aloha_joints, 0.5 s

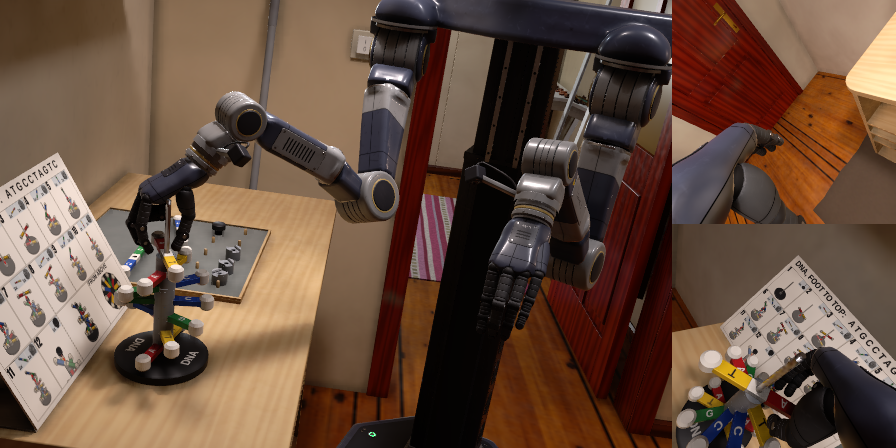R joints -8 41 38 85 -29 -78 8, 576 -389 946, 5 1 -100, 74 -67 3, 28, tips 15 25 124, 24 68 125, 6 68 125, -10 42 65, -21 40 59. L joints -9 18 -5 114 -7 -96 12, 472 126 951, 0 0 -100, -100 0 0, 96, tips 15 12 123, 21 -106 124, 4 -106 125, -13 -107 122, -28 -104 102. Torso joints 615. Base. Camera 1460 254 1417, -87 -35 -35, -41 90 12
[-0.163, 0.319, -0.093, 1.984, -0.128, -1.672, 0.207, 1.00, 0.015, 0.012, 0.123, 0.021, -0.106, 0.124, 0.004, -0.106, 0.125, -0.013, -0.107, 0.122, -0.028, -0.104, 0.102, -0.148, 0.709, 0.655, 1.491, -0.515, -1.363, 0.144, 0.30, 0.015, 0.025, 0.124, 0.024, 0.068, 0.125, 0.006, 0.068, 0.125, -0.010, 0.042, 0.065, -0.021, 0.040, 0.059, 0.615, 0.000, 0.000, 0.000]

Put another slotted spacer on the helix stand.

[-0.164, 0.318, -0.093, 1.985, -0.129, -1.673, 0.207, 1.00, 0.015, 0.012, 0.123, 0.021, -0.106, 0.124, 0.004, -0.106, 0.125, -0.013, -0.107, 0.122, -0.028, -0.104, 0.102, -0.057, 0.697, 0.703, 1.699, -0.374, -1.527, -0.076, 0.32, 0.015, 0.024, 0.124, 0.024, 0.069, 0.125, 0.006, 0.069, 0.125, -0.010, 0.041, 0.065, -0.021, 0.040, 0.059, 0.615, 0.000, 0.000, 0.000]
